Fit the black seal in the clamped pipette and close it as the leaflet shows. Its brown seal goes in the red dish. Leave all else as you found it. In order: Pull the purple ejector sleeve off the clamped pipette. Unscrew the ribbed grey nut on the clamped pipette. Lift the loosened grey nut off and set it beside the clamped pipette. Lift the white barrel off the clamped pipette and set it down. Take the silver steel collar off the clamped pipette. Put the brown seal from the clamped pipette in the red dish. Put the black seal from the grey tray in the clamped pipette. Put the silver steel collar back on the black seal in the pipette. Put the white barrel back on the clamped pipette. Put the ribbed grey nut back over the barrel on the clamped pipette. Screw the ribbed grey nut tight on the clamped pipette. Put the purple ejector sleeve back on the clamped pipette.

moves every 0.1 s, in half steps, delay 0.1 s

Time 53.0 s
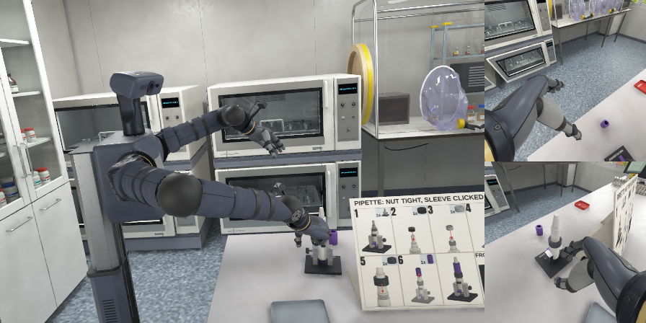C515 R540632494487588545596500528047t515516625i524578626m506578626r490540566l478539560e463561421 L526579572551584482466500406096t515512623i521394624m504394625r487393622l472396602e478549633

R498500499500502500500
R498502499500510500500e497498498
R498502499500520500500e494498495
R496502499500528500500
R496500499500532500500
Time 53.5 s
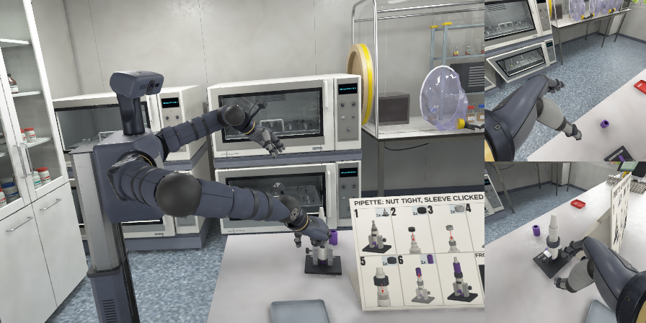C515 R539632494491588546598500518047t515516625i524578626m506578626r490540566l478539560e462560420 L526579572551584482466500406096t515512623i521394624m504394625r487393622l472396602e478549633

R496500502500534500500
R497502500500538500500
R497502500500548500500
R497500500500560500500
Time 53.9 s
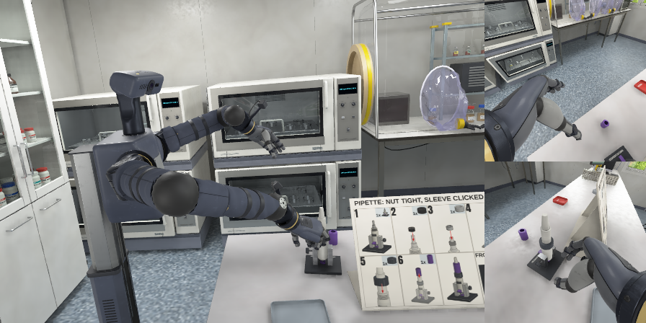C515 R539633494502588547600500495047t515516625i524578626m506578626r490540566l478539560e461561419 L526579572551584482466500406096t515512623i521394624m504394625r487393622l472396602e478549633

R496498502500568500500
R496498505500582500500
R495498506500598500500e581504572
R496500509500608500500
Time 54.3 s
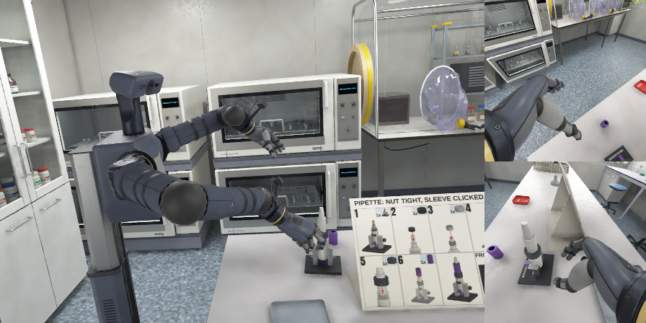C515 R539632494529588537578501437047t515516625i524578626m506578626r490540566l478539560e471566427 L526579571551584482466500406096t515512623i521394624m504394625r487393622l472396602e478549633

R496502512497610500500
R494504511499610502500e585516620 Le499500502
R497502510499610502500e570488626
R497502510498610503500e558464629
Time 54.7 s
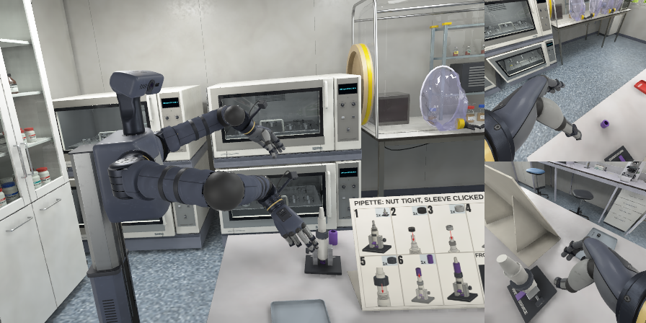C515 R539632494547588509517501401048t515516625i524578626m506578626r490540566l478539560e486568445 L527579572551584482466500406096t515512623i521394624m504394625r487393622l472396602e478549633

R500498510498610503500e543458628
R503498510499610502500e529466620
R506498509500610500500e518496599
R507496508501606498500
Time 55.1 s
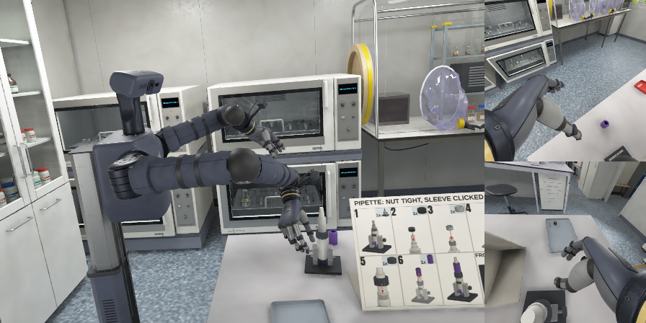C515 R539632495534588466430500429048t515516625i524578626m506578626r490540566l478539560e496561476 L526579572551584482466500406096t515512623i521394624m504394625r487393622l472396602e478549633

R508500503502602501500e509544567
R506502499502588501500e504526568 Le500498500
R506502499500568500500e500510563 Le499500502
R506496502501540498500e499506544 Le499500502
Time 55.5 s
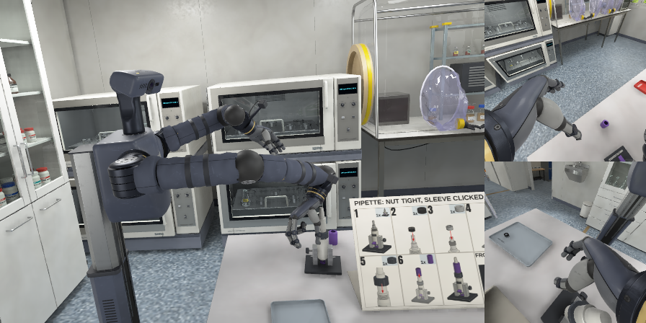C515 R539633495505588453401499486048t515516625i524578626m506578626r490540566l478539560e498567488 L527579571551584482466500406096t515512623i521394624m504394625r487393622l472396602e478549633

R505500496501516498500
R503504492
hold
hold
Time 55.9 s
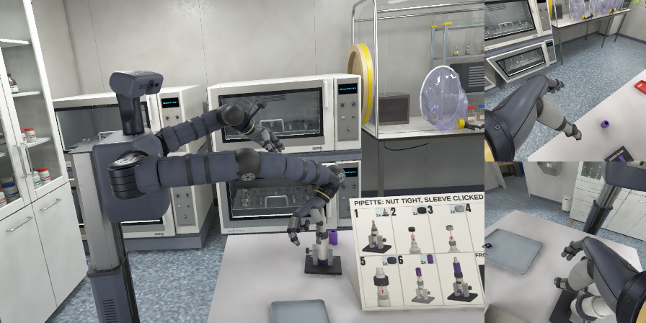C515 R539632496499588453400501504048t515516625i524578626m506578626r490540566l478539560e497567493 L526579572551584482466500406096t515512623i521394624m504394625r487393622l472396602e478549633

Rt500508500i500494500m500494500
hold
Ri500494500m500494500
Rt500503499m500498499
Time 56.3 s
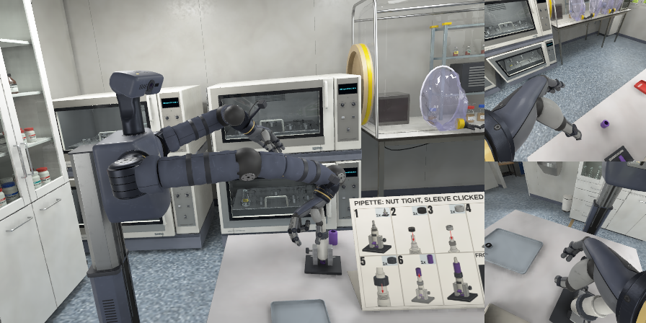C515 R539632496499588453400501504038t515521625i524574626m506574626r490540566l478539560e497567493 L526579572551584482466500406096t515512623i521394624m504394625r487393622l472396602e478549633

Rt500510498i500494499m500495499r500501498l501500498
Rt500502499i500498499m500498499r500501500l501500500
R499504494500496503500t500508498i500495499m500495499r500500499l500500499
R496504495499478504500t500496501i500501501m500500501r500500501l500500501
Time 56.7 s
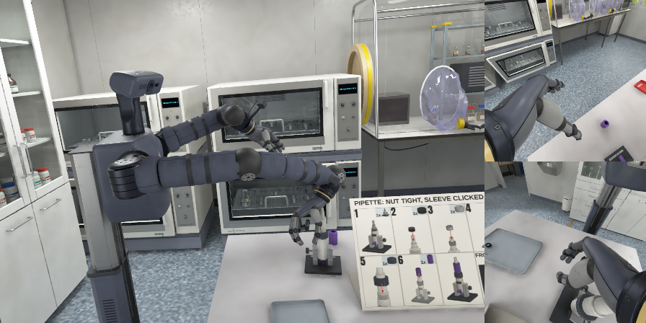C515 R539632496499588453400501504025t515529623i524568625m506569625r490540565l479539559e497567493 L526579572551584482466500406096t515512623i521394624m504394625r487393622l472396602e478549633

R495504496498456503500i500501501m500501501e499480474
R492504497499432502500
R492500497500416500500e495452451
R491496496500410500500e493452447
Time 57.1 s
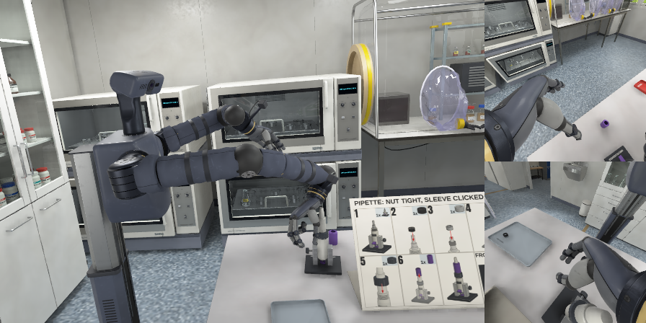C515 R539633495512588455404500473028t515525624i524569626m506569625r490540566l479539560e497561488 L527579572551584482466500406096t515512623i521394624m504394625r487393622l472396602e478549633

R494496495500408500500
R495498494500410500500
R493502492499410502500
R496500492500410503500e478476423
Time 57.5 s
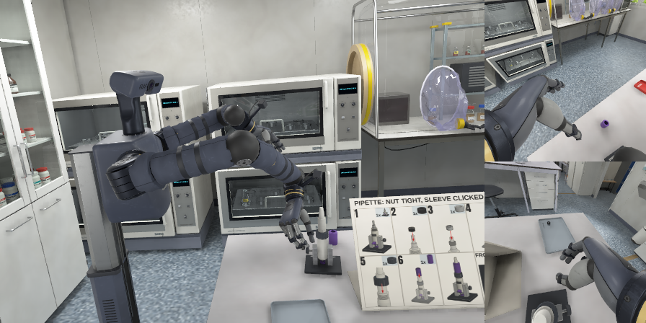C515 R539632494539588473444500417029t515525624i524569626m506569625r490540566l479539560e495550476 L526579572551584482466500406096t515512623i521394624m504394625r487393622l472396602e478549633

R497500490502410501500e474510395
R499500492502410501500e466534379
R502500491500412500500e455538378
R503498490501412498500e439530381
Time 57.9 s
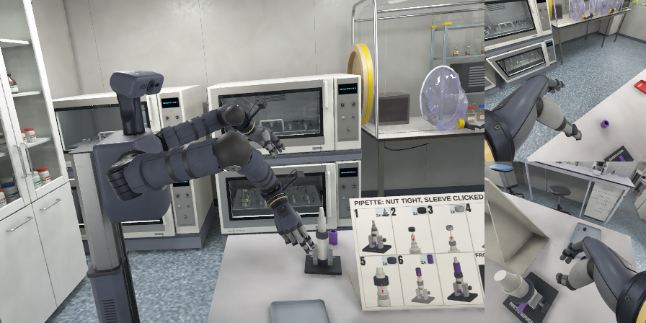C515 R538632494546589505510500400029t515525624i524569626m506569625r490540566l479539560e489550455 L526579572551584482466500406096t515512623i521394624m504394625r487393622l472396602e478549633

R502498494501410498500e425532383
R504500495501408498500e417540392
R505502494501410498500e413542404
R509500492500410500500e423532429
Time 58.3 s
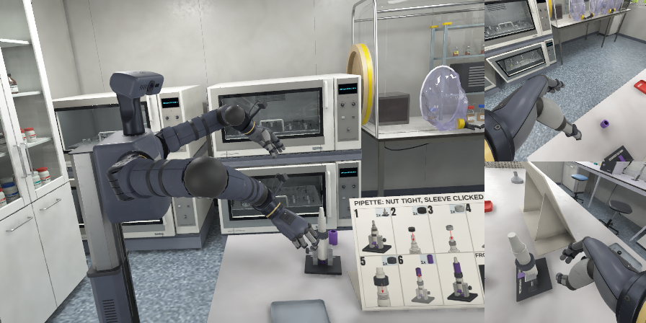C515 R539632494532589533571500430029t515525624i524569626m506569625r490540566l479539560e473558430 L526579572551584482466500406096t515512623i521394624m504394625r487393622l472396602e478549633

R508502493500416500500e444508455
R508498496503438500500
R507498498503460500500
R506498499503468500500
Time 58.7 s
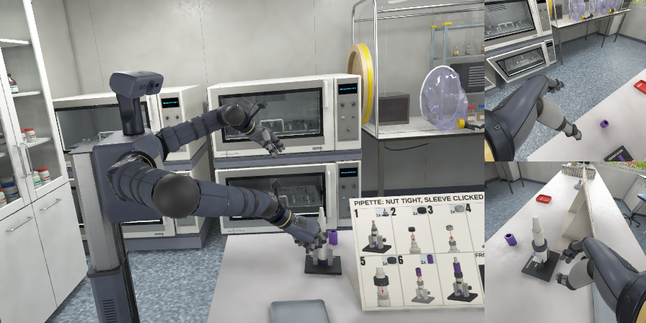C515 R539632493506589546599501485029t515525624i524569626m506569625r490540566l479539560e461559419 L526579571551584482466500406096t515512623i521394624m504394625r487393622l472396602e478549633

R504500501500468500500
R506500499500468500500
R507498498500468500500e512486511
R506498499500470500500
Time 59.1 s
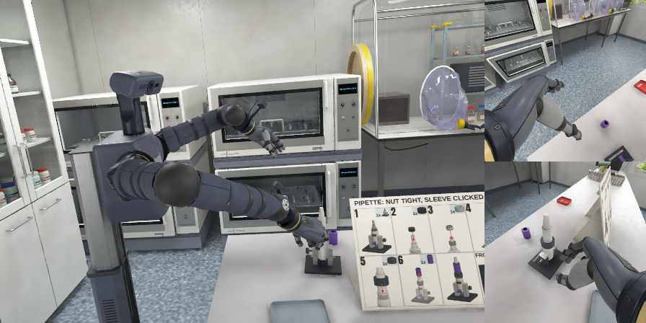C515 R539632494496588547600501507029t515525624i524569626m506569625r490540566l479539560e463555422 L526579572551584482466500406096t515512623i521394624m504394625r487393622l472396602e478549633

R502500501500472500500e497544490
R500500500500478500500
hold
hold
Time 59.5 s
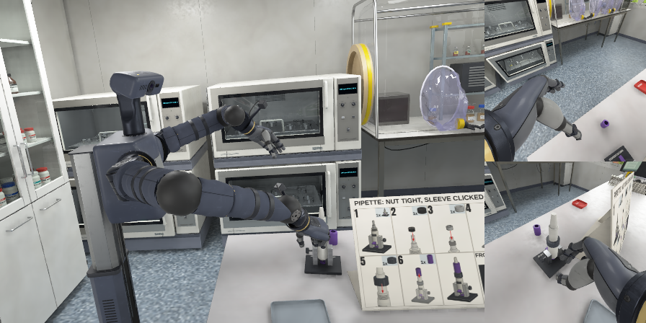C515 R540632493486588545596501528029t515525624i524569626m506569625r490540566l479539560e463561421 L526579571551584482466500406096t515512623i521394624m504394625r487393622l472396602e478549633

hold
hold
hold
Rt500491500i500509500m500508500
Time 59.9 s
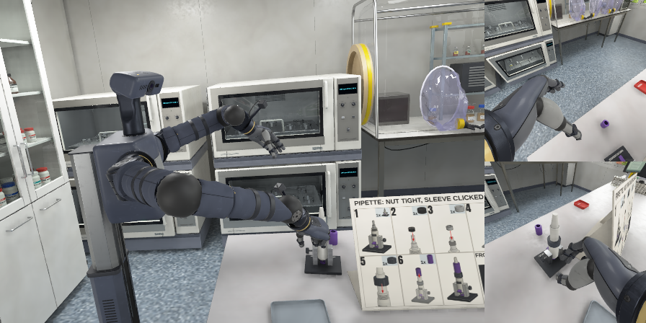C515 R540632494487588545596501528029t515525624i524569626m506569625r490540566l479539560e463561421 L526579572551584482466500406096t515512623i521394624m504394625r487393622l472396602e478549633

Rt500490500m500509500
hold
hold
Rt500499500
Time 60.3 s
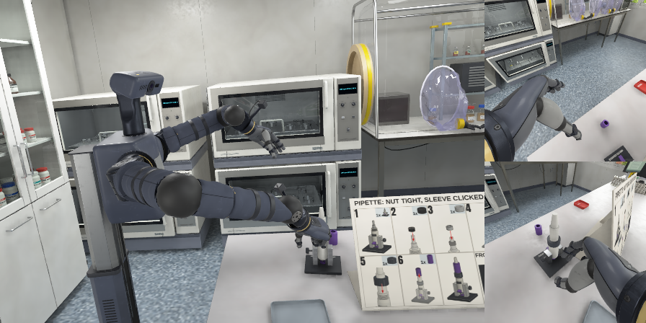C515 R540632493487588545596501528047t515515624i524578626m506578625r490540566l479539560e463561421 L526579572551584482466500406096t515512623i521394624m504394625r487393622l472396602e478549633

hold
R498500499500506500500
R497500500500514500500e495496496
R496500502500524500500e492498494
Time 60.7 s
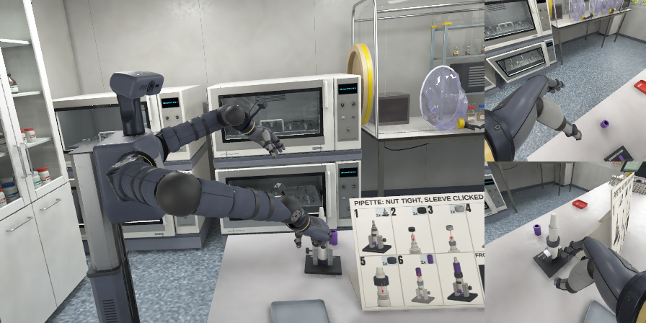C515 R540632493489588545597501523048t515515624i524578626m506578625r490540566l479539560e462560420 L527579572551584482466500406096t515512623i521394624m504394625r487393622l472396602e478549633

R496502502500532500500
R496500502500534500500
R497500500500534500500
R497502500500544500500
